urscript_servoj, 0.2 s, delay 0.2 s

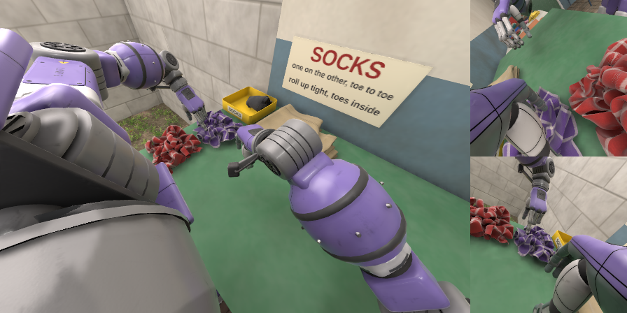R joints 82 -9 -74 105 33 -74 29, 327 287 943, 7 20 -98, 34 92 21, 51, tips 14 14 124, 21 80 125, 3 80 126, -13 80 122. L joints 131 96 -121 64 135 -84 -122, 311 577 879, 13 0 -99, -21 98 -2, 62, tips 15 7 125, 15 -96 126, 6 -44 73, -10 -41 65. Torso joints 407. Base. Head 55 50. Camera 139 63 1282, 37 53 -77, 82 -57 0
servoj([1.4351, -0.1539, -1.2999, 1.8406, 0.5846, -1.2834, 0.5097]) # right
rq_move(119) # right
set_thumb([0.014, 0.014, 0.124]) # right
set_index([0.021, 0.080, 0.125]) # right
set_middle([0.003, 0.080, 0.126]) # right
set_ring([-0.013, 0.080, 0.122]) # right
servoj([2.2878, 1.6816, -2.1143, 1.1104, 2.3600, -1.4708, -2.1230]) # left
rq_move(91) # left
set_thumb([0.015, 0.007, 0.125]) # left
set_index([0.015, -0.096, 0.126]) # left
set_middle([0.006, -0.044, 0.073]) # left
set_ring([-0.010, -0.041, 0.065]) # left
set_torso([0.407])
set_base([0.000, 0.000, 0.0000])
set_head([0.9604, 0.8715])

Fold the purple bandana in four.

rq_move(118) # right
set_thumb([0.015, 0.014, 0.124]) # right
set_index([0.021, 0.079, 0.125]) # right
set_middle([0.004, 0.081, 0.126]) # right
set_ring([-0.013, 0.081, 0.122]) # right
servoj([2.2719, 1.6438, -2.1417, 1.0392, 2.4000, -1.5199, -2.2141]) # left
rq_move(114) # left
set_thumb([0.015, -0.002, 0.126]) # left
set_index([0.015, -0.090, 0.127]) # left
